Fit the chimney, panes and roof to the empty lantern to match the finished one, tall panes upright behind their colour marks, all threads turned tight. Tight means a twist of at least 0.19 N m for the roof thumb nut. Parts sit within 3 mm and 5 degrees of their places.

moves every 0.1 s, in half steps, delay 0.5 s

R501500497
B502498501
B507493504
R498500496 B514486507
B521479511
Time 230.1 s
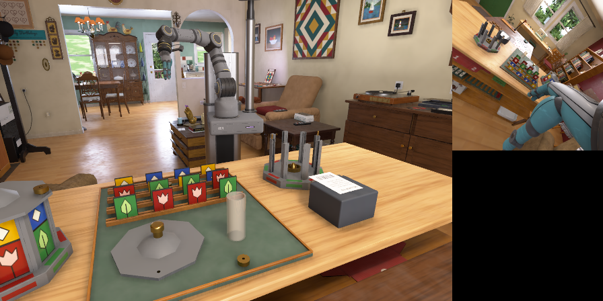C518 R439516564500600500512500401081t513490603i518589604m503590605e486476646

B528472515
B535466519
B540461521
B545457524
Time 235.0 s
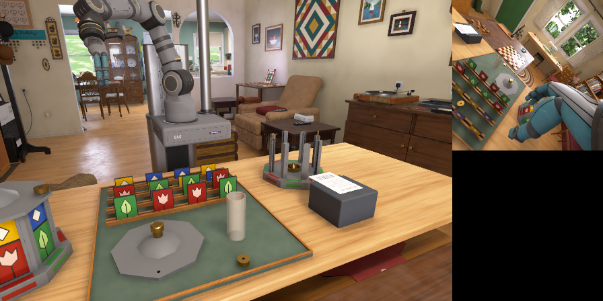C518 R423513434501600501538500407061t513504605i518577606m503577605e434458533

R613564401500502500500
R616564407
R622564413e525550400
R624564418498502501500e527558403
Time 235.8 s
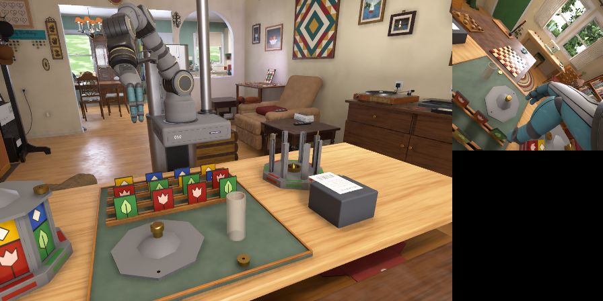C518 R454530402500600501536500407064t513501605i518578605m503577605e431467503

R636560446500504500500e563594421
R635558451e575594432
R627556458
R612550465
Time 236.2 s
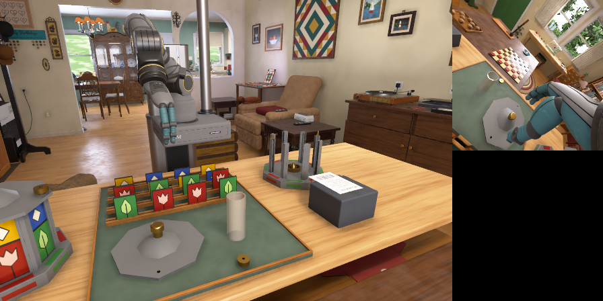C518 R474539391500600500536500407064t513501605i518578605m503577605e435476489

R594546472
R566548480
R543550487
R523548493
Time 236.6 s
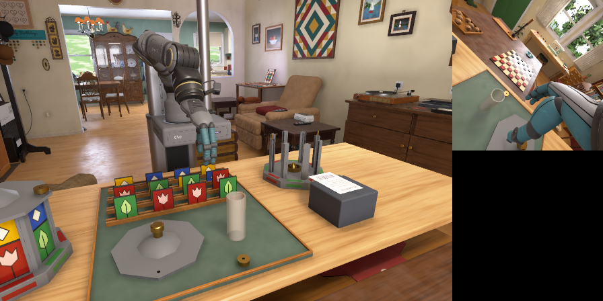C518 R494548383500600501535501406064t513501605i518578605m503577605e444490476

R510538497
R504524498
hold
hold
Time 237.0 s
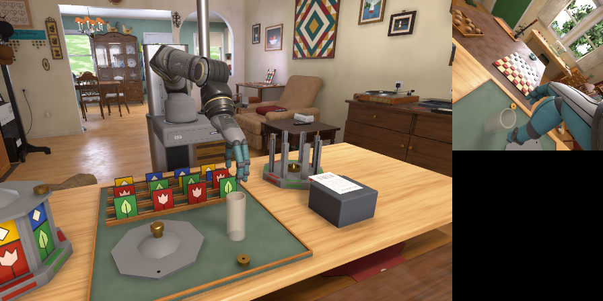C518 R509556379500600501534501406064t513501605i518578605m503577605e458501470

hold
hold
R496504500
R490510498500502500500
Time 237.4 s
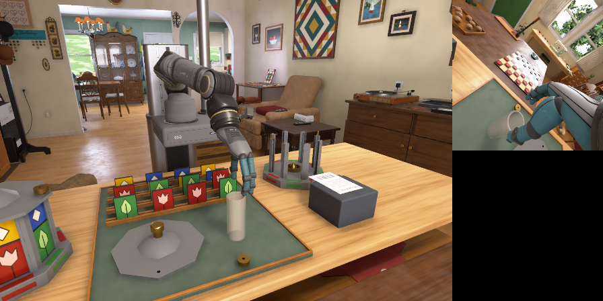C518 R511561378500600500534501406064t513501605i518578605m503577605e461505469

R487524497
R486536498497502499500t500501500i500498500m500497500
R490548498t500503500i500496500m500495500
R494550501i500496500m500495500
R496544500500500500500t500503500i500496500m500495500
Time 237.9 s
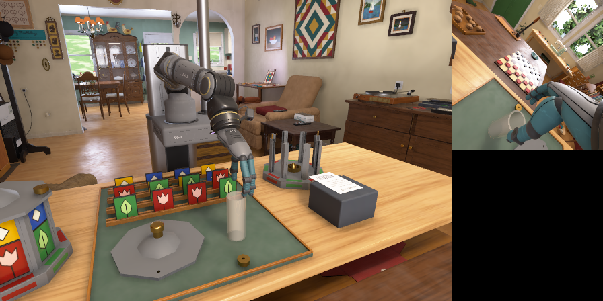C518 R511562378500600500534500406064t513501605i518578605m503577605e461506469

R498534501t500503500i500496500m500495500
Rt500503500i500496500m500495500
R500510500t500503500i500495500m500495500
Rt500503500i500495500m500495500
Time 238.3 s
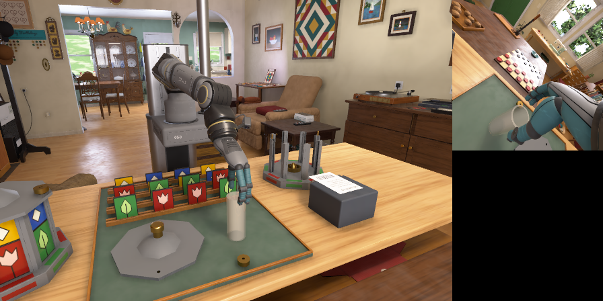C518 R509567378500600499533499406060t513502605i518575605m503574605e460507469

Rt500503500i500495500m500495500
Rt500504500i500495500m500495500
Ri500495500m500495500
Rt500504500i500495500m500495500
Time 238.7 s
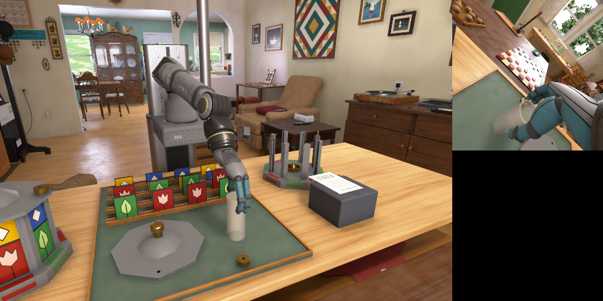C518 R509573378500600500533500406051t513506605i518571605m504568605e460510469

Rt500504500i500494500m500495500
Rt500500499i500494500m500500499
Rt500504499i500497499m500498499
Rt501513498i500494498m500496498
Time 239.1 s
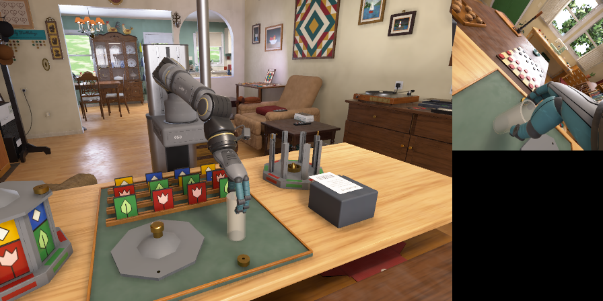C518 R509573378500600500533500406042t513509605i518564605m504563605e460510468

Rt501521497i500490497m500494498
Rt501516498i500492498m500495499
Rt501516498i499491498m500494499
R498496501
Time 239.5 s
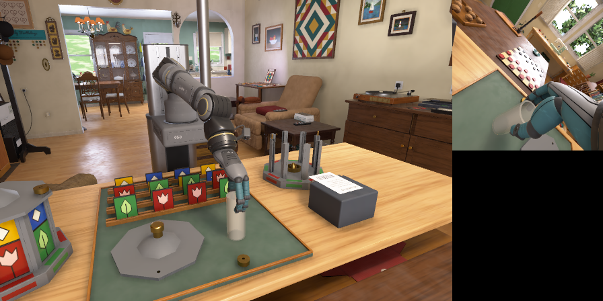C518 R509573378500600500533500406038t513509605i518560606m504560605e460510468

hold
hold
hold
hold
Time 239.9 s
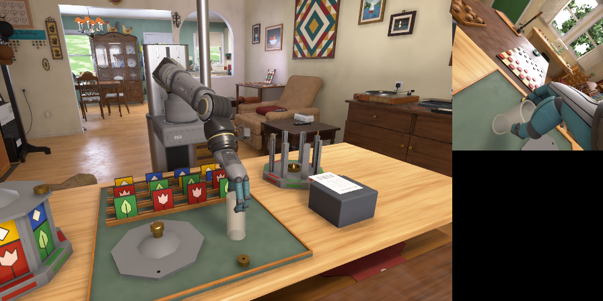C518 R509573378500600500533500406035t513512604i518560605m503559605e460510468

R500490500
R500480500
R501458502
R502442504
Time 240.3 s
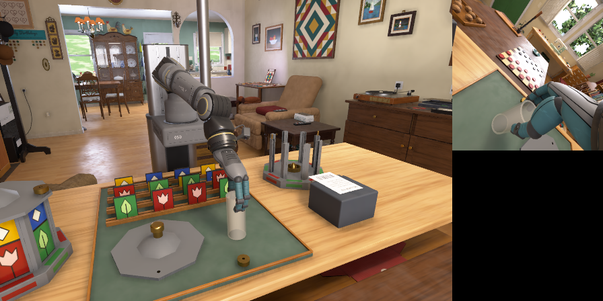C518 R509573378500600500533500406035t513511604i517560605m503559605e459510468

R508428516
R519422533t500518497i500489498m501493498e481448512
R535424556500498500500t500520496i500488497
R550432580500496500500t500522496i500487497m501492497e469432523
R562436599t501522496
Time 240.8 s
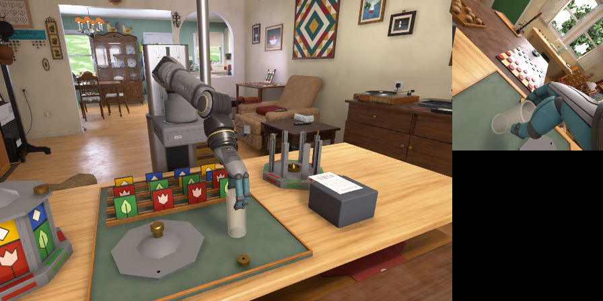C518 R509571378500600500533500406035t513511604i517560605m503559605e459509469

R569438613500496500500
R575436619500494500500
R576438623
R576438623502494499500
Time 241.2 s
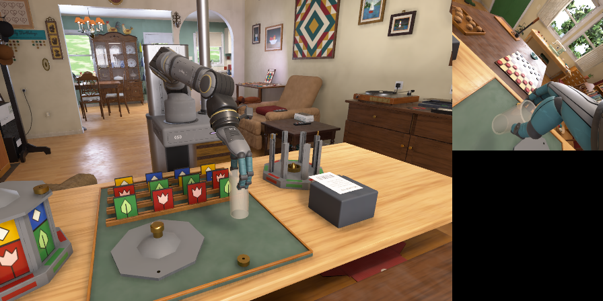C518 R511560381500600500533500406035t513512604i518560605m504559605e457501470

R576438623
R576438621502494499500
R578438622
R578442622501494502500
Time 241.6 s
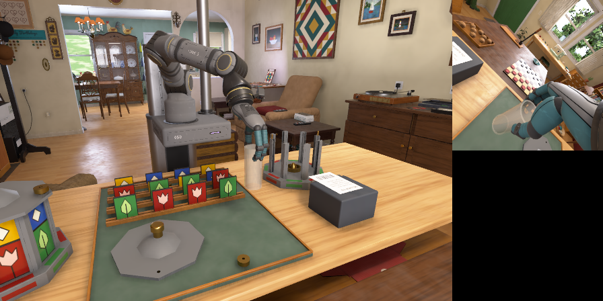C518 R521550397500600499535499406035t512512604i518559605m504559605e454489475

R577446624
R581456627501494502500
R579466628t503522496
R577482624502494499500
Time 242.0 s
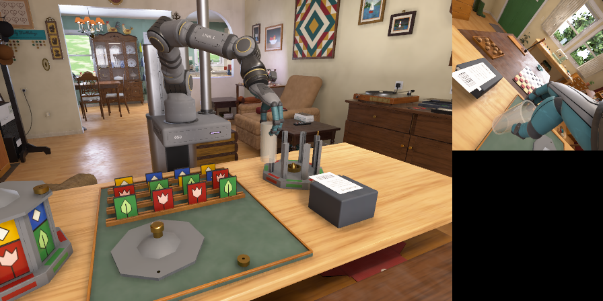C518 R533541416501600499538499407035t512512604i518559605m504559605e456479483

R573498616
R563522600502496499500e535516489
R551546582500496500500e527550452
R535572556e518580426
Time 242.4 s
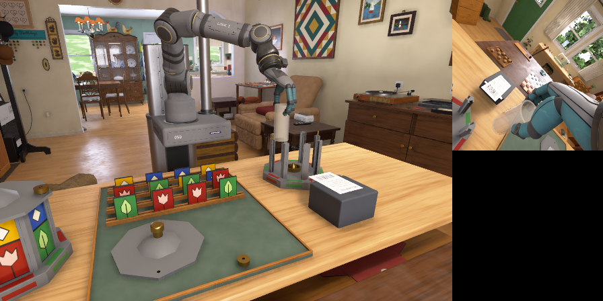C518 R545532435500600499540499408035t512512604i518559605m504559605e460472489

R523588536e513602415
R512598519e509606421
R505602511e507606431
R502596504e506598445
